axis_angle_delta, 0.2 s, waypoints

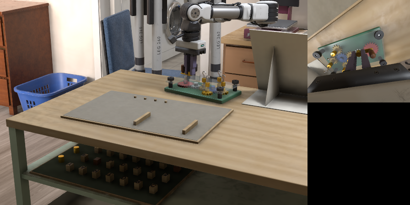R 631 -216 88, 1 0 -100, -90 -44 -1, 15. Base. Camera 2338 -992 604, -89 33 -32, 35 94 -1

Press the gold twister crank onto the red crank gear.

position: -4.0 0.3 -0.4; rotation: -0.01 0.20 0.98 5.1; gripper: 0.0
base: 0.0 0.0 0.0
